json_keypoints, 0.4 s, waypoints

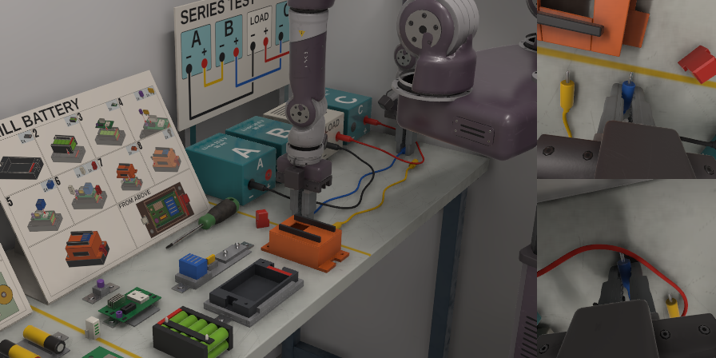R 395 -192 12, -1 0 -100, -97 -23 1, 12. L 295 242 12, 0 0 -100, 97 23 0, 12. Base. Camera -736 1294 744, 67 -62 -40, -68 -74 1
{"right": {"points": [395.8, -191.6, 132.1, 410.6, -188.2, 12.0, 379.0, -195.5, 12.3]}, "left": {"points": [295.3, 242.0, 132.0, 311.0, 245.9, 12.0, 279.4, 238.4, 12.0]}, "base": [0.0, 0.0, 0.000]}

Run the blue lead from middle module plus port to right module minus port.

{"right": {"points": [390.3, -152.8, 205.0, 397.4, -146.7, 84.9, 380.9, -158.9, 85.1]}, "left": {"points": [306.4, 224.0, 243.8, 315.4, 221.8, 123.7, 295.7, 225.4, 123.8]}, "base": [-0.2, -0.1, 0.000]}
